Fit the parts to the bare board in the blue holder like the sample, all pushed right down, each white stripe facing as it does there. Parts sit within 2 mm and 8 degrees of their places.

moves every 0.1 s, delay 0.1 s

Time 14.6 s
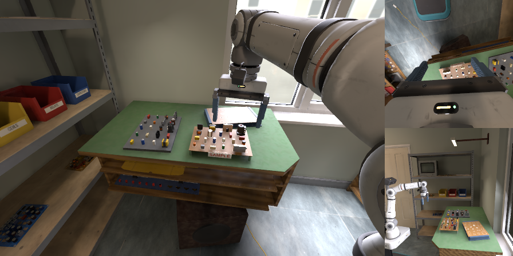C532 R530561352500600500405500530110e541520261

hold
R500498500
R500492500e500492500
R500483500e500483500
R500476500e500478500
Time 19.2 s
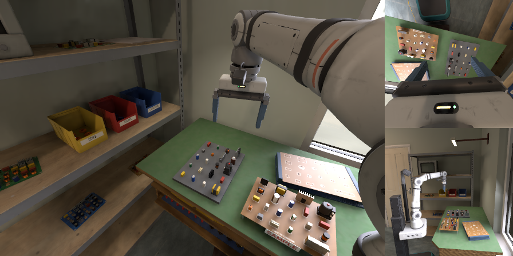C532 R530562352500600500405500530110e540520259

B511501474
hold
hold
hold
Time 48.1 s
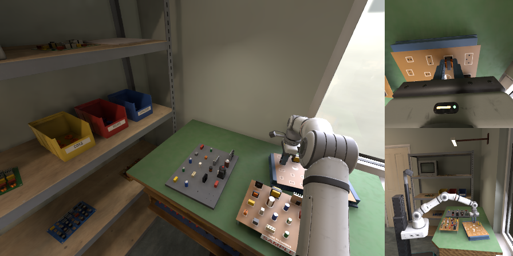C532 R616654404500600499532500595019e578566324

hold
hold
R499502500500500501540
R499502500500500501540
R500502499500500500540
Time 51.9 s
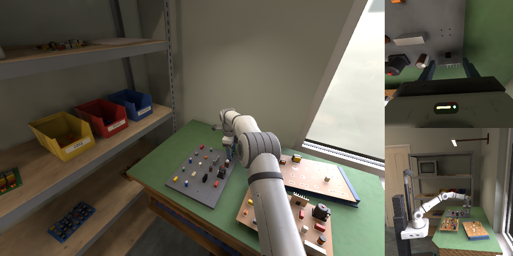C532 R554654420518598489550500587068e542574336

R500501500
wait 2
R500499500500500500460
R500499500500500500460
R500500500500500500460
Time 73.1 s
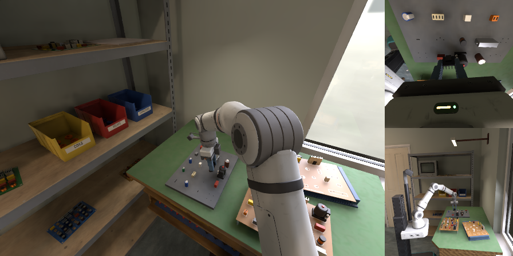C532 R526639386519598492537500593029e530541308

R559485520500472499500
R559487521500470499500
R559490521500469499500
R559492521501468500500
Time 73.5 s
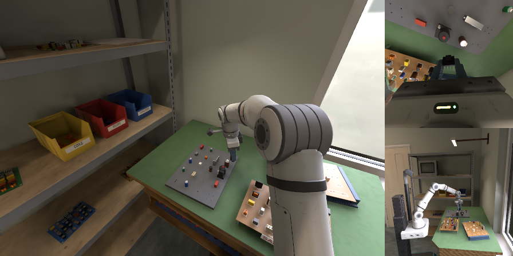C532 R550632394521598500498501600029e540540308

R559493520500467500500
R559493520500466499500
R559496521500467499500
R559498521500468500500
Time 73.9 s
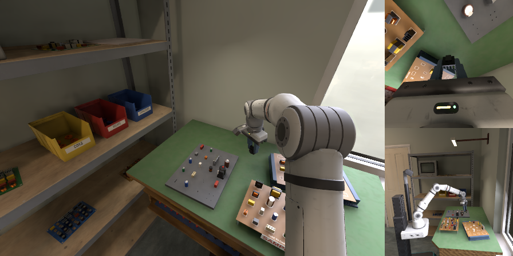C532 R575629402518598509453501588029e551542310

R559501520500469500500
R558504520501470499500
R556511519501473499500
R554519518500476499500
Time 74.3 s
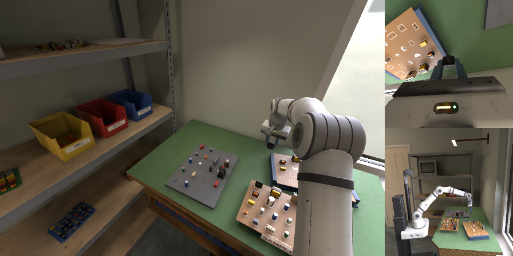C532 R600630411512598516419500559029e564549315

R545527515500482500500
R531533510500488500500
R516532505501494499500
R506525502
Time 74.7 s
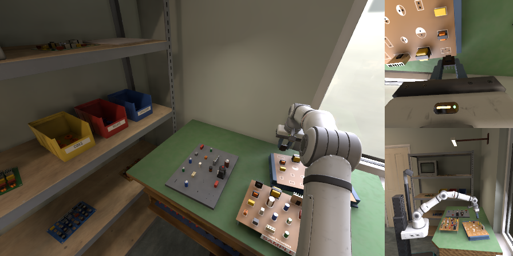C532 R620642417507598519406500534029e577565324

R501515500500499500500
hold
R500501500500500500500
hold
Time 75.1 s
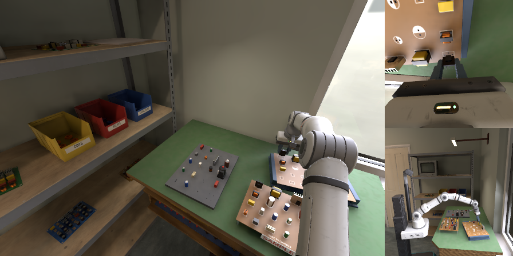C532 R621648417507598519405500533029e578566324

hold
R500503500
R500506499
R500507499
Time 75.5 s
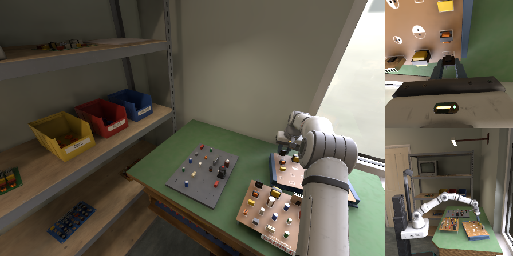C532 R621648417507598520406500533029e578566324

R500506500
R500506500
R500506500
R500504500
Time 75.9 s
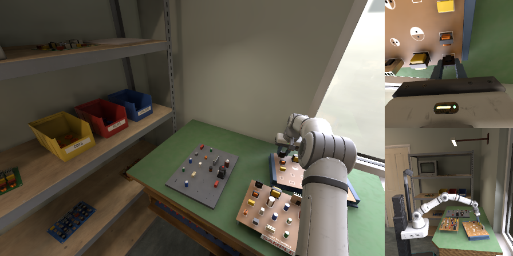C532 R621651417507598520406500533029e578567325

hold
hold
R500508500
R500513501
R500518501
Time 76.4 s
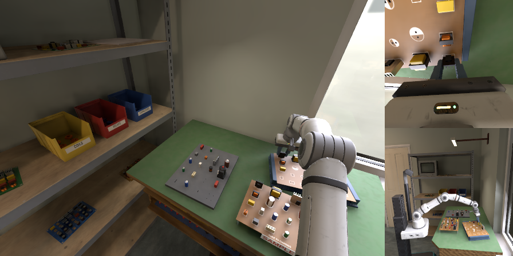C532 R621651417507598520406500533029e578567325

R501521502
R501522502
R500520501
R500512500
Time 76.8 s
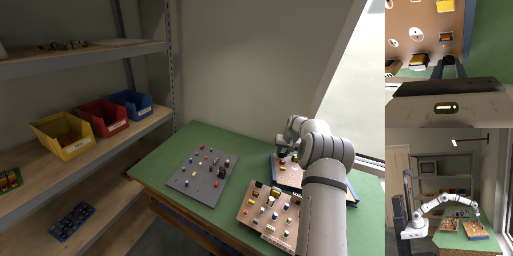C532 R621652419508598521406500533029e579568327

R500503499
R500500499
R500498499
hold
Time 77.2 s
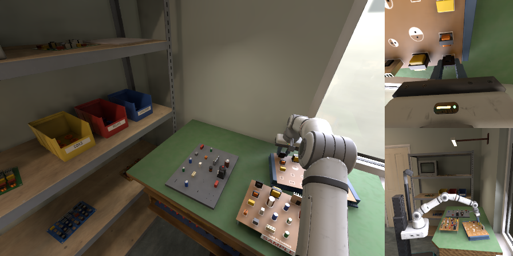C532 R621652417507598521406500533029e578567325

hold
R500498499499500501513
hold
hold
hold
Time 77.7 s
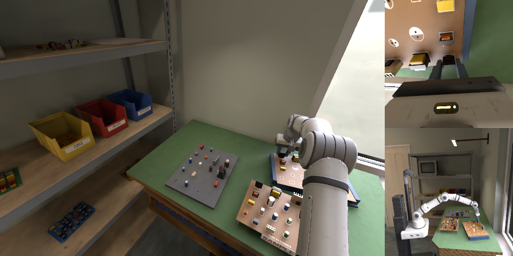C532 R621651417507598521406500533038e578567325

R499495500
R499485500
R491475501
R477469505501501499500
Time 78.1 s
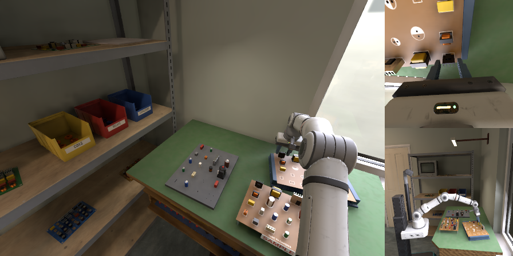C532 R621647417507598520406500533042e577565324

R460471509501502499500
R447480512501502499500
R441490514502503499500
R438496514503503499500
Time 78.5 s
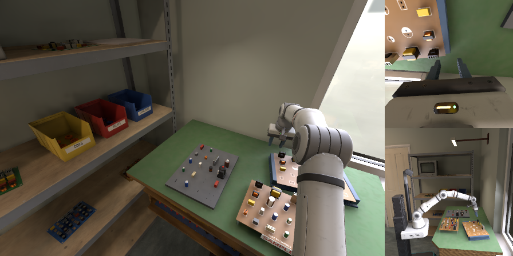C532 R603637422509597521406501535042e566559323

R437499514503503499500
R438501515503503499500
R438503515503503499500
R438504515503504499500
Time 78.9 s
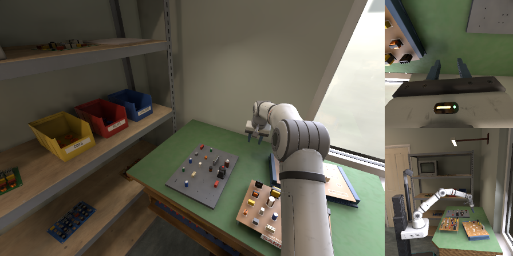C532 R577637428512596525408501540042e553557325

R438504514503504499500
R438505514503503499500
R438506514503503499500
R438507515503503499500
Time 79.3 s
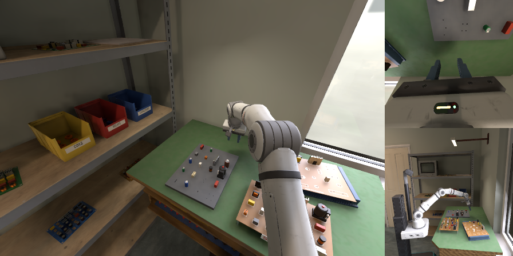C532 R551639435515595528411501545042e540561328

R439509515503503499500
R440511514503503499500
R446515512
R455520510502502500500
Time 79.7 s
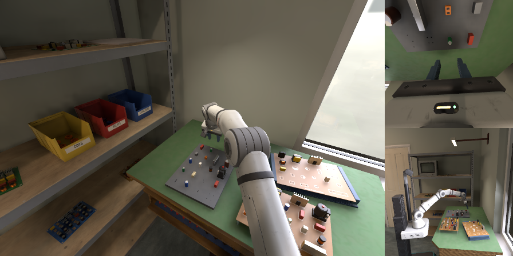C532 R525643441518593531413501549042e527571333

R470522507
R485521504
R496515501
hold
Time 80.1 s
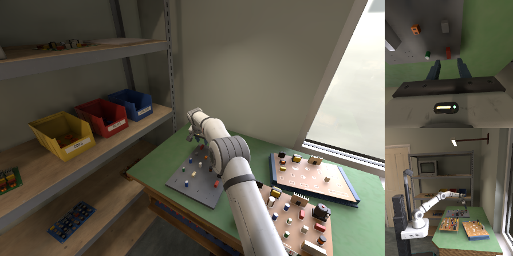C532 R515652444519593532414500550042e522578336

hold
hold
hold
R501504500500500499486
R501509500
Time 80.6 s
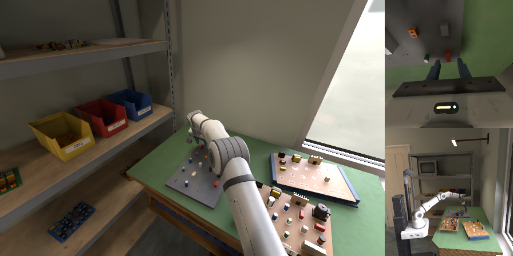C532 R515653444519593532413500550042e522578336

R501511500
R501510500
R500508500
R500507500
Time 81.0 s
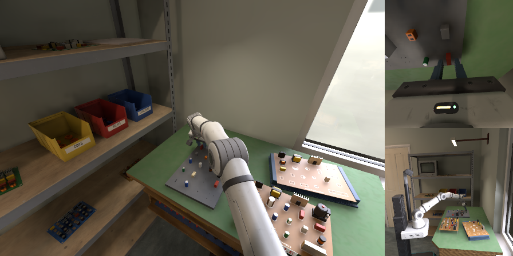C532 R515657444519593532413501550028e522580337

hold
R500501500
hold
hold
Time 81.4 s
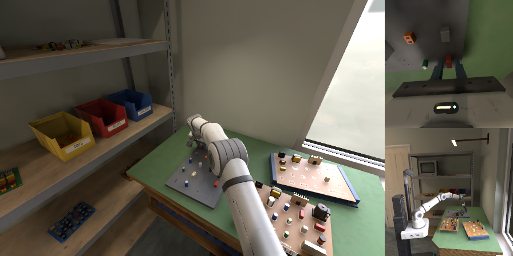C532 R515659444519593532413501550028e522580337

R500499500500500500472
hold
hold
R500500499
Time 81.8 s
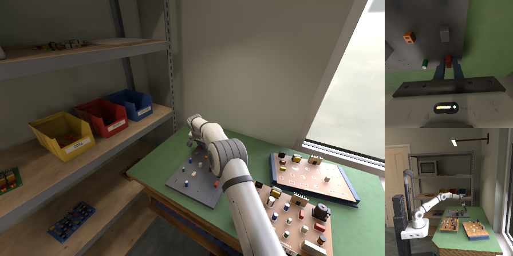C532 R515659444519593532413501550012e522581337

hold
hold
R500499500
R501490500
R504481499
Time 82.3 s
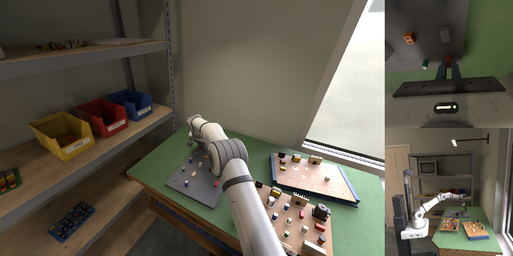C532 R515659444520593532413501550011e522580337

R519475493500503500500
R535476486500507500500
R550479481500510500500
R557484478500512500500
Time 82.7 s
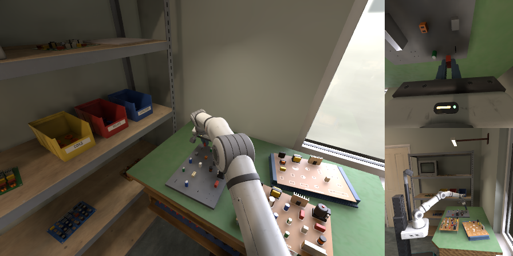C532 R522650441521593531416501554011e526572334

R560489477500513500500
R560492476500514500500
R560493476500515500500
R560493477500516500500
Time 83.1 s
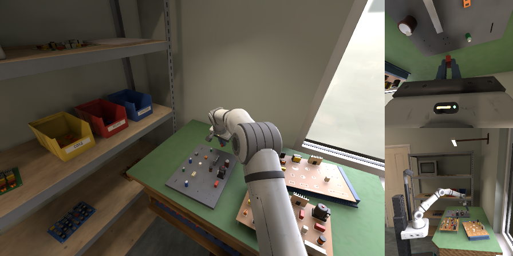C532 R547645431526593527427500568011e536560327

R560493477499517500500
R560494476499517499500
R560495476500518499500
R560495476500518500500
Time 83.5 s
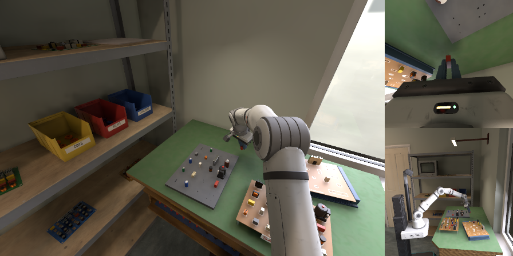C532 R575642420532593519448501586011e549553321

R560495476500518500500
R559495476500518500500
R559495476500518500500
R559496476500518500500
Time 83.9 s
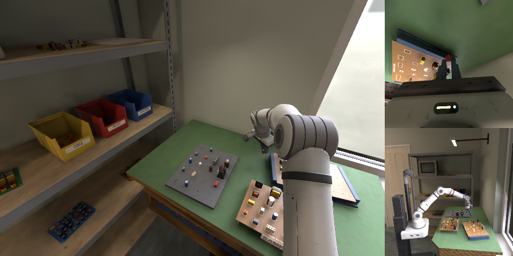C532 R597640411536593511469500595011e557551319

R560497477500517499500
R559497477500517499500
R559498476500517500500
R559499476500516500500
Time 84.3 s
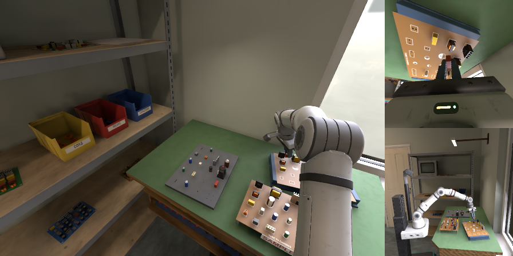C532 R622639400537593502494500600011e568553317

R559501476500515500500
R559503476500514499500
R558506477500514499500
R556509478500512500500
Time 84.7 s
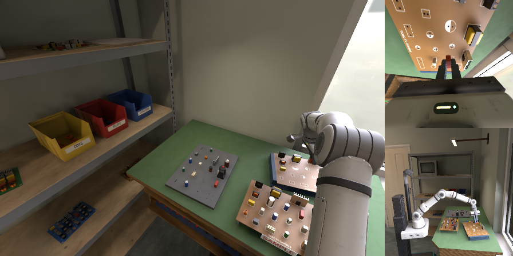C532 R650639388537593493519500598011e584559316

R548513481500510500500
R537517485500507499500
R521518491500504499500
R509517497
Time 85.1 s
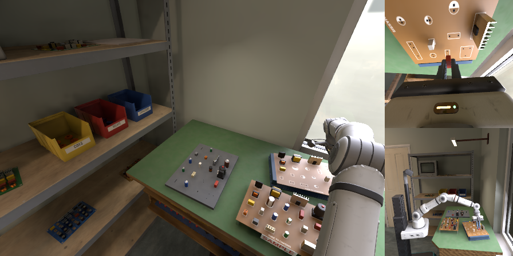C532 R668646381536593488532500595011e593567316

R502510500
hold
hold
R499499499
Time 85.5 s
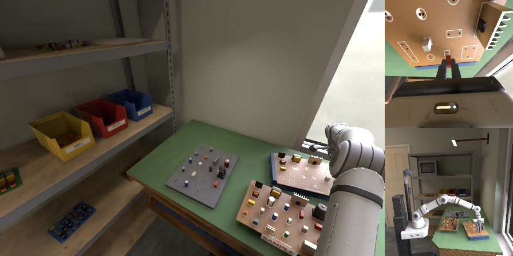C532 R669649381536593488533500594011e594569316

hold
hold
R500503499499500500500
R499506498
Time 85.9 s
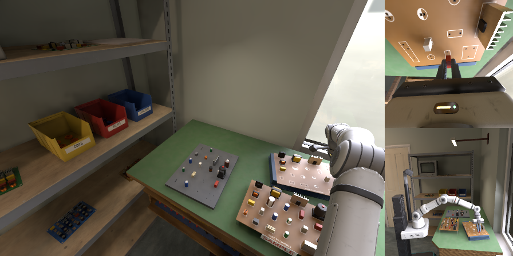C532 R669649380536593488533500594011e594568317

R499507499
R500506500
R500506500
R500506500
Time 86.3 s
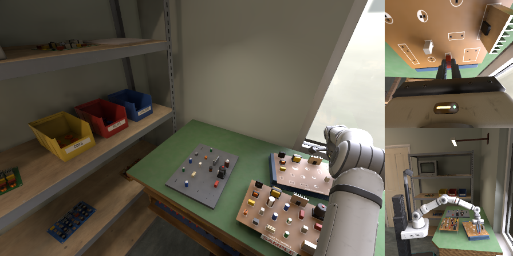C532 R669652380536593487533501594011e594569317

hold
R500502500500500501500
hold
hold
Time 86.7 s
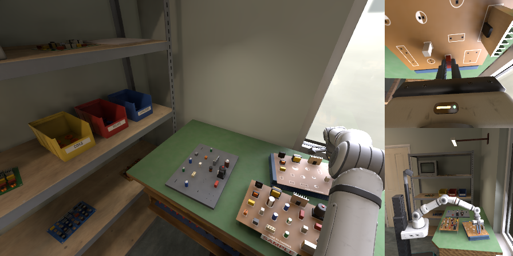C532 R669653380535593487533501594011e594570317

R500502499500500500540
R500502499500500500540
R500501500500500500540
R500499500500500500535
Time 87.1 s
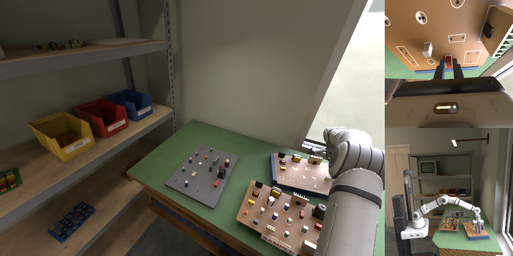C532 R669654380535593487533501594028e594570317

hold
R500500500
hold
hold
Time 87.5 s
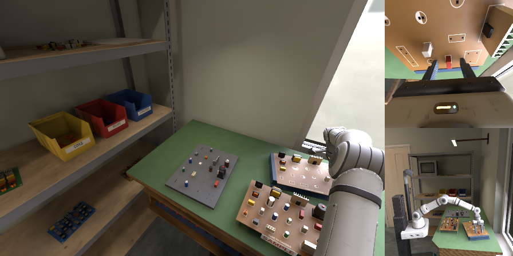C532 R669654380535593487533501594058e594570317

R500498500
R500489500
R497478500
R483472500
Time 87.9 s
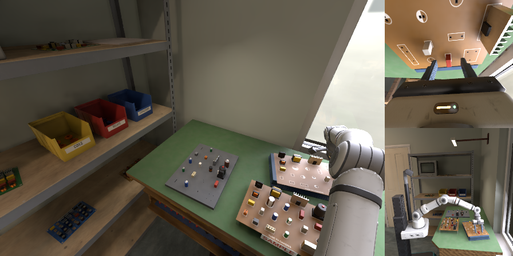C532 R669651380535593487533501594058e594569317

R465473502500501500500
R448480503500502500500
R439487503500502500500
R434492503500502500500
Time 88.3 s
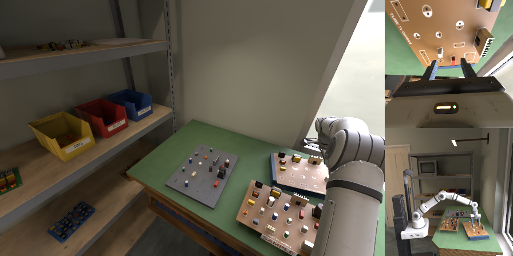C532 R649641381535593487535500594058e582556314

R433494504500503500500
R434496504500503501500
R434496504500503501500
R434496504500504501500
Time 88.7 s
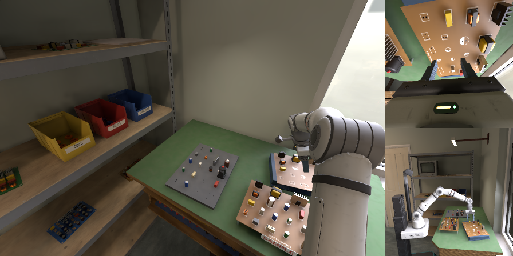C532 R621639384535593486538500592058e568548312

R433496504500504500500
R434497504500503500500
R434497504500503501500
R434498503499503501500
